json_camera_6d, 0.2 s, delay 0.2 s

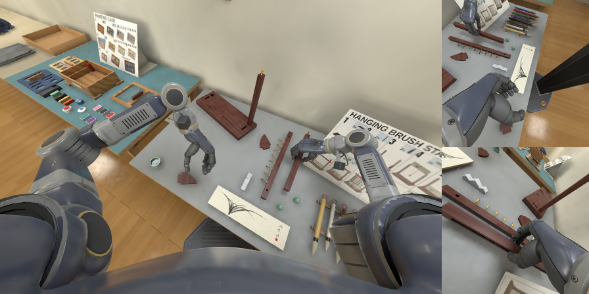R 362 53 688, 1 54 84, -85 -44 29, 16, tips 15 30 124, 24 61 126, 7 62 126, -10 41 57, -21 40 52. L -80 74 489, -31 89 33, -91 -17 -38, 43, tips 15 -18 124, 21 -76 125, 4 -76 125, -13 -77 122, -28 -79 109. Base. Head 0 57. Camera 674, 0 -54 -84
{"right": {"position": [0.362, 0.053, 0.688], "rotation": [-0.530, 0.719, -0.450, -0.848, -0.444, 0.289], "gripper": 0.016, "thumb": [0.015, 0.030, 0.124], "index": [0.024, 0.061, 0.126], "middle": [0.007, 0.062, 0.126], "ring": [-0.010, 0.041, 0.057], "little": [-0.021, 0.040, 0.052]}, "left": {"position": [-0.080, 0.074, 0.489], "rotation": [0.278, 0.421, -0.863, -0.909, -0.174, -0.378], "gripper": 0.043, "thumb": [0.015, -0.018, 0.124], "index": [0.021, -0.076, 0.125], "middle": [0.004, -0.076, 0.125], "ring": [-0.013, -0.077, 0.122], "little": [-0.028, -0.079, 0.109]}, "base": [0.000, 0.000, 0.000], "head": [-0.001, 1.001]}

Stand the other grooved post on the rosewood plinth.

{"right": {"position": [0.362, 0.047, 0.678], "rotation": [-0.529, 0.718, -0.453, -0.849, -0.443, 0.288], "gripper": 0.002, "thumb": [0.016, 0.044, 0.120], "index": [0.023, 0.054, 0.124], "middle": [0.006, 0.054, 0.122], "ring": [-0.010, 0.042, 0.056], "little": [-0.021, 0.041, 0.051]}, "left": {"position": [-0.080, 0.075, 0.489], "rotation": [0.278, 0.422, -0.863, -0.909, -0.174, -0.378], "gripper": 0.043, "thumb": [0.015, -0.018, 0.124], "index": [0.021, -0.076, 0.125], "middle": [0.004, -0.076, 0.125], "ring": [-0.013, -0.077, 0.122], "little": [-0.028, -0.078, 0.109]}, "base": [0.000, 0.000, 0.000], "head": [0.000, 0.998]}
